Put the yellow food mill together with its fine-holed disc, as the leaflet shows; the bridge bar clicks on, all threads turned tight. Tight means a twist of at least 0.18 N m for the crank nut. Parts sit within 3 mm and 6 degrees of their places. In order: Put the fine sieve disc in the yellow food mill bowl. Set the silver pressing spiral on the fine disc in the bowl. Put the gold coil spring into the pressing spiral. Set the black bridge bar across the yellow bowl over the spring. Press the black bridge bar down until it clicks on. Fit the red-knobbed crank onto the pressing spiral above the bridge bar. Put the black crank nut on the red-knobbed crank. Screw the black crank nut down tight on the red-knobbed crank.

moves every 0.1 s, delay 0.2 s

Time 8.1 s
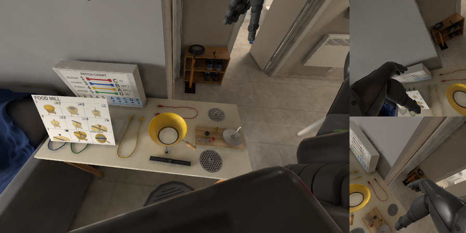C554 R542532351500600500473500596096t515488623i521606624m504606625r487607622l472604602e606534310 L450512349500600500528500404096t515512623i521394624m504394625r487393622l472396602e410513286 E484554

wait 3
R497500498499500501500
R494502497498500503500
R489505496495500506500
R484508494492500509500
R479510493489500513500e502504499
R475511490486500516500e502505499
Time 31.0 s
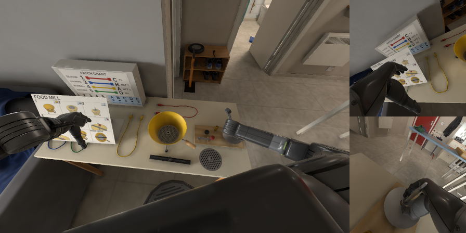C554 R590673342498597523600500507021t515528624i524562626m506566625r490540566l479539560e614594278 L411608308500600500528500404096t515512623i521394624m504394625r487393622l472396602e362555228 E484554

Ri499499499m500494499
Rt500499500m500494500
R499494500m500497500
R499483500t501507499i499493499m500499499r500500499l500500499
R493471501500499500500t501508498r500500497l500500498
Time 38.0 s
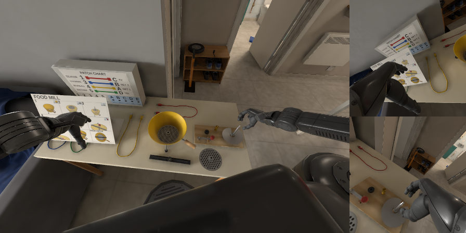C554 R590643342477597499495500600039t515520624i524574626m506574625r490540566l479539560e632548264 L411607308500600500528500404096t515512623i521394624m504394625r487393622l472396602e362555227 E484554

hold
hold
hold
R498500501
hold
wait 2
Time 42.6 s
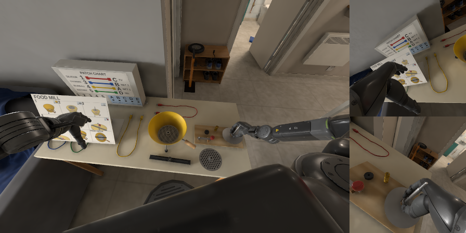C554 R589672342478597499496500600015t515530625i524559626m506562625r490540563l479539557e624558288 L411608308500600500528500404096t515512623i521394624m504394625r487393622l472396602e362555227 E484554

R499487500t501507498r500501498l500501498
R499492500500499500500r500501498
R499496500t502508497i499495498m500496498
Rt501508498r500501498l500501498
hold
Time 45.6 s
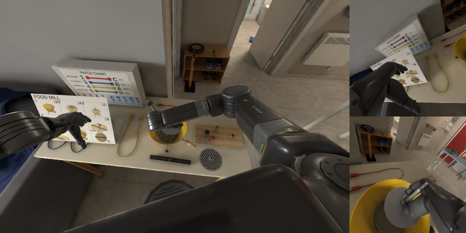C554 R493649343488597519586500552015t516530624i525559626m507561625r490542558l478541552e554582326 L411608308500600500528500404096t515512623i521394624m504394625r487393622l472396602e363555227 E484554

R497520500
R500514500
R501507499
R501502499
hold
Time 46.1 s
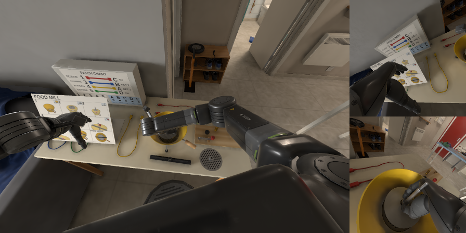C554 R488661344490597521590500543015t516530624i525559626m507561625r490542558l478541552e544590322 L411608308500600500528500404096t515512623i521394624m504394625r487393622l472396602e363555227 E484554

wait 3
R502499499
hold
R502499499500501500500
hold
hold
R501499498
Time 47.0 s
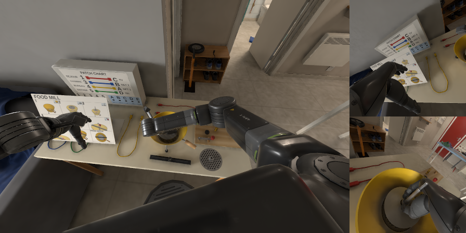C554 R489661343490597521590500543015t516530624i525559626m507561625r490542558l478541552e544590321 L411608308500600500528500404096t515512623i521394624m504394625r487393622l472396602e363555227 E484554

R501500497
hold
R501501499
R501502500
R501504500
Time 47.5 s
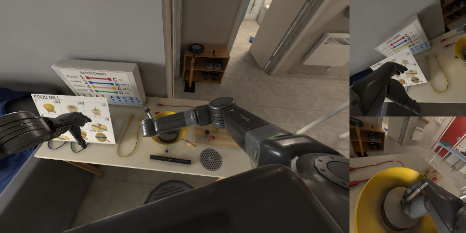C554 R489662343490597521590500543015t516530624i525559626m507561625r490542558l478541552e544591321 L411608308500600500528500404096t515512623i521394624m504394625r487393622l472396602e363555227 E484554

R501504499
R501503499
R501502499
hold
hold
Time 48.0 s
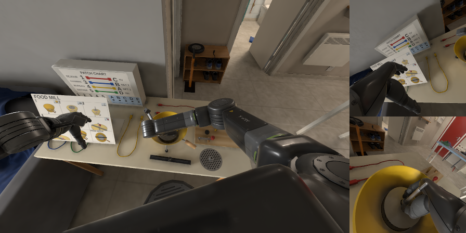C554 R489664343490597521590500543015t516530624i525559626m507561625r490542558l478541552e543592320 L411608308500600500528500404096t515512623i521394624m504394625r487393622l472396602e363555227 E484554

hold
R501501499
R501504500499500501500
R501506500
R501506500
hold
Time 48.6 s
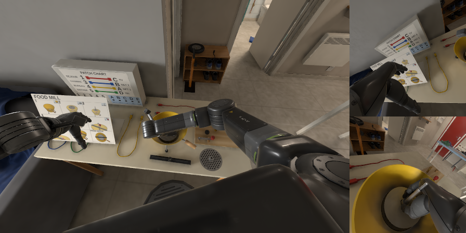C554 R489665343489597520590501543015t516530624i525559626m507561625r490542558l478541552e543592320 L411608308500600500528500404096t515512623i521394624m504394625r487393622l472396602e363555227 E484554

R501501499t501507498m499496498
hold
hold
R501499500500499500500t501504499i499498499m500498499
R501499500500497500500t500501500i500501500m501500500
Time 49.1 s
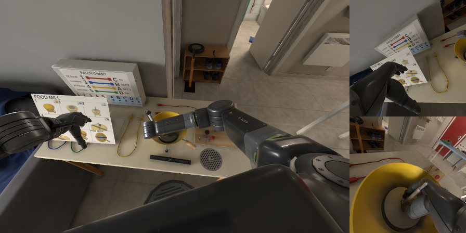C554 R489667343489597520590501543015t516530624i524559626m506561625r490542558l478541552e543593319 L411608308500600500528500404096t515512623i521394624m504394625r487393622l472396602e363555227 E484554

R501498500500496500500t500499500m501501500
R501496499t500498500i500502500m500502500e502495504
R501490499500498501500t500498500i500502500m500503500
R501483499t500497500i500503500m500503500
R502472500t500493500i500511500m500508500r500499502l500499502
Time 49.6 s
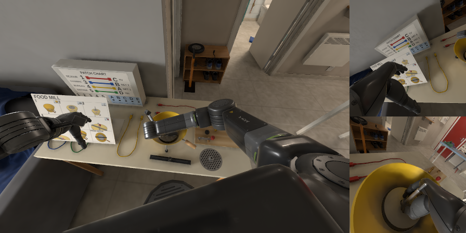C554 R488666343488597520589501546019t516528625i524561626m506563625r490542558l478541552e544592320 L411608308500600500528500404096t515512623i521394624m504394625r487393622l472396602e363554227 E484554

R501463500t499493500i500511500m500509500r500498504l501498503
R501454500i499508500r500499503l501498503e505480511
R502451500r500500502l501498503e505477512
R505450500500498499500r500500502e509475512
R511453501500494499500l500500502e516476511
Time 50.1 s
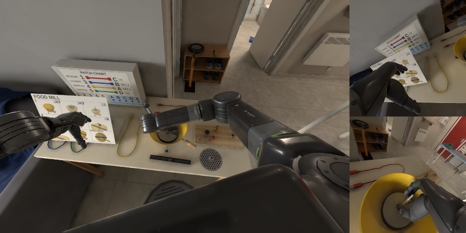C554 R489651343487597520588502547037t515521625i524572626m506573625r490541561l479539555e547587324 L411608308500600500528500404096t515512623i521394624m504394625r487393622l472396602e363555227 E484554

R526462503500488500500r500500502e535475509
R542475505500483500500r500500502l500500502e554476505
R554487506500480500500r500500502e567477498
R557496507500478500500r500500502l501500501e571478491
R557503506500478500500l501501501e572480483
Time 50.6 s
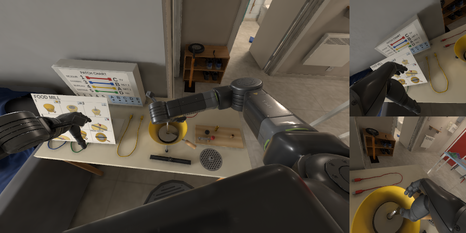C554 R499633344485597517579501561038t515520625i524573626m506573625r490541564l478538558e559575328 L411608308500600500528500404096t515512623i521394624m504394625r487393622l472396602e363555227 E484554

R555507506500478500500e570483475
R554510506500479500500r500499501e568484468
R555513507500479500500e563482463
R554517507501479500500
R554519507501478500500
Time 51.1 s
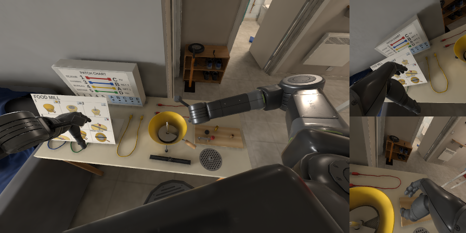C554 R524636348480597511553501585038t515520625i524573626m506573625r490540566l479539560e593566320 L411608308500600500528500404096t515512623i521394624m504394625r487393622l472396602e363555227 E484554

R553521506500478500500
R551523506500479500500
R549526507501479500500
R547528507501479500500
R542531506500480500500
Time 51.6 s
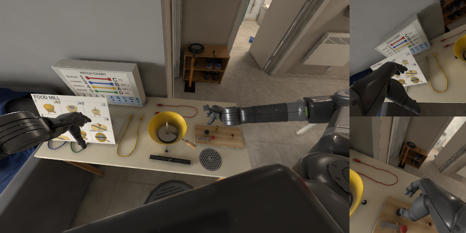C554 R549646351478597504520501598038t515520625i524573626m506573625r490540566l479539560e616559300 L411608308500600500528500404096t515512623i521394624m504394625r487393622l472396602e362555227 E484554

R536532505500482500500
R523529503500486500500
R513524502500491500500
R504514501
R501506500
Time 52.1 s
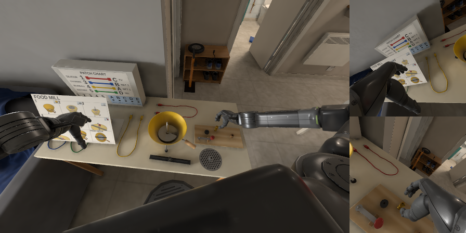C554 R565660353478598498491500600038t515520625i524573626m506573625r490540566l479539560e621559292 L411608308500600500528500404096t515512623i521394624m504394625r487393622l472396602e362555227 E484554

hold
hold
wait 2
R499499500
R498499501e498498504
hold
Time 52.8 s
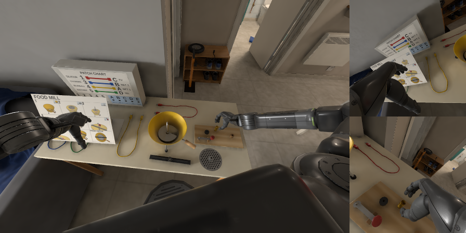C554 R566663353478598497490500599038t515520625i524573626m506573625r490540566l479539560e620561293 L411608308500600500528500404096t515512623i521394624m504394625r487393622l472396602e362555227 E484554

R498499501
hold
hold
hold
R500508499501500500500t500506500i500493500m500495501
R499517499
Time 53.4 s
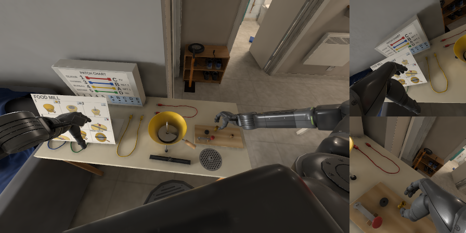C554 R566663354478598497490500599038t515520625i524573626m506573625r490540566l479539560e620560294 L411608308500600500528500404096t515512623i521394624m504394625r487393622l472396602e362555227 E484554

R499525499t500506500i500493500m500495500
R500526500t500505500i500493500m500494500
R500525500500500501500t500505500i500493500m500494500
R500521499t500505500i500493500m500494500
R500511500t500505499i500493499m500494499
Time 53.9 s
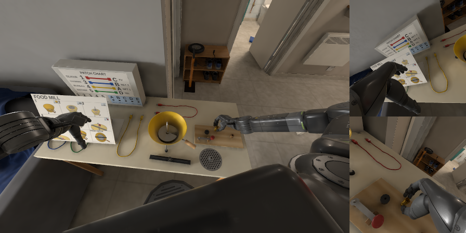C554 R565671353478597498490500599024t515527625i524564626m506567626r490540566l479539560e618566296 L411608308500600500528500404096t515512623i521394624m504394625r487393622l472396602e362555227 E484554

Rt500505500i500493500m500494500
R500499500t500505500i500493500m500494500
Rt500501499i500498499m500499499
Rt500504498i499498498m500499498r500501498l500500499
Rr500500497l500500497
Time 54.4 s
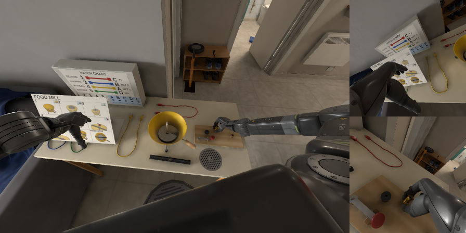C554 R565677353477597498490500599010t515532625i524555627m507559626r490540566l479539560e616570296 L411608308500600500528500404096t515512623i521394624m504394625r487393622l472396602e362555227 E484554

Rt501507499i499496499m500496499
Rr500500497
Rm500495499l500501498
hold
hold
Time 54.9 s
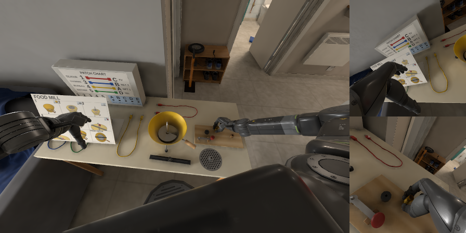C554 R565677353477597498490500599009t515532625i524555626m507559626r490540563l479539557e616570296 L411608308500600500528500404096t515512623i521394624m504394625r487393622l472396602e362555227 E484554

Rr500501499
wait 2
R500490499
R500479499
R497468499
R491464498
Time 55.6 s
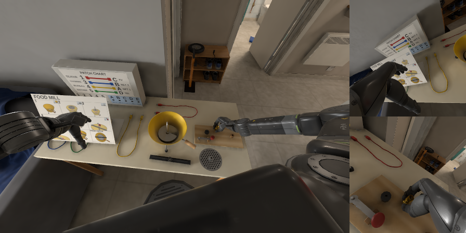C554 R565675353477597498490500599009t516532625i524555626m507559626r490541561l478540555e616570296 L411608308500600500528500404096t515512623i521394624m504394625r487393622l472396602e362555227 E484554

R477461497e505478500
R465460495e499483506
R454460494e496486510
R451461494
R448462493
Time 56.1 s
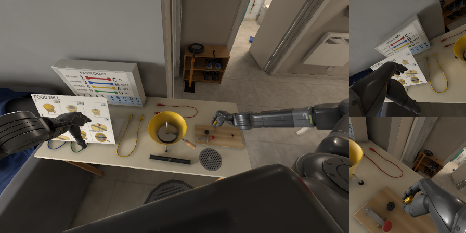C554 R556658352477597498490499599009t516532625i524554626m507558626r490541561l478540555e619560295 L411608308500600500528500404096t515512623i521394624m504394625r487393622l472396602e362555227 E484554

R447464494
R446466493
R445467493e476496530
R445469493
R443471493
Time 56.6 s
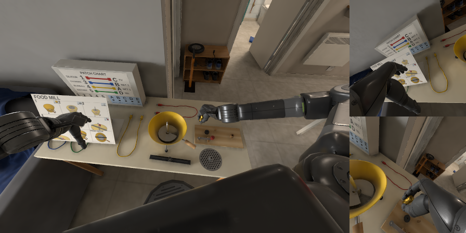C554 R532641349477597498490499599009t516532625i524554626m507558626r490541561l478540555e614558303 L411608308500600500528500404096t515512623i521394624m504394625r487393622l472396602e362555227 E484554

R442474492
R441478492e454500535
R442484492e448499534
R444491493
R455502494
